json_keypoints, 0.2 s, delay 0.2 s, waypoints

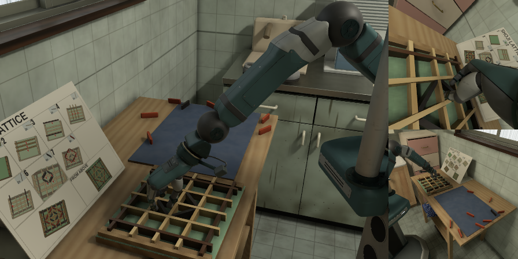R 16 647 46, 14 8 -99, -24 97 4, 10, tips 15 29 125, 15 65 126, 6 42 72. Base. Camera -785 686 662, 88 -13 -45, -14 -99 1
{"arm": {"points": [-0.2, 637.3, 164.3, 19.8, 632.3, 45.2, 12.6, 661.3, 46.5], "thumb": [15.4, 28.6, 124.8], "index": [15.4, 65.2, 125.7], "middle": [6.3, 41.9, 72.5]}, "base": [0.0, 0.0, 0.000]}

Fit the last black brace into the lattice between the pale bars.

{"arm": {"points": [0.2, 638.3, 193.3, 20.5, 633.3, 74.2, 13.3, 662.4, 75.5], "thumb": [14.7, 28.3, 124.8], "index": [15.1, 65.3, 125.7], "middle": [6.1, 42.1, 72.9]}}
